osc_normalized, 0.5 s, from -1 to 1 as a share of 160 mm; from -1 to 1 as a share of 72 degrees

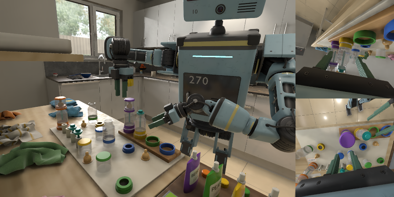R 369 -333 218, 1 1 -100, 10 99 1, 33. L 331 -178 102, 28 -81 -51, 95 32 1, 72. Base. Camera 907 128 380, -83 -49 -25, -51 86 3

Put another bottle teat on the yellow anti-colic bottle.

[0.117, -0.651, -0.365, 0.001, -0.002, 0.123, 0.40, 0.000, 0.000, 0.000, 0.000, 0.000, 0.000, -0.31, 0.000, 0.000, 0.000]
